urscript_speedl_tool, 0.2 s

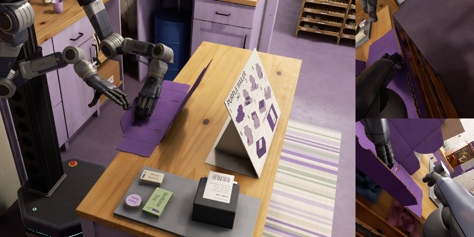R -221 835 1193, 11 94 -33, 92 -22 -33, 96, tips 15 -36 106, 21 130 107, 4 131 108, -12 131 104, -31 125 83. L -98 909 1314, -9 100 2, 28 1 96, 96, tips 15 36 106, 21 -130 107, 5 -128 109, -13 -131 104, -30 -124 85. Base. Camera 1810, 2 59 81, 100 -4 0

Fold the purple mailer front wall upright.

speedl(in_tool([-0.152, 0.143, 0.068, 0.37, 0.29, -0.14]), a=5) # right
rq_move(0) # right
set_thumb([0.000, 0.000, 0.000]) # right
set_index([0.000, 0.000, 0.000]) # right
set_middle([0.000, 0.000, 0.000]) # right
set_ring([0.000, 0.000, 0.000]) # right
set_little([0.000, 0.000, 0.000]) # right
speedl(in_tool([0.023, 0.004, 0.003, -0.01, -0.01, 0.08]), a=5) # left
rq_move(0) # left
set_thumb([0.000, 0.000, 0.000]) # left
set_index([0.000, 0.000, 0.000]) # left
set_middle([0.000, 0.000, 0.000]) # left
set_ring([0.000, 0.000, 0.000]) # left
set_little([0.000, 0.000, 0.000]) # left
set_base([0.000, 0.000, 0.00])
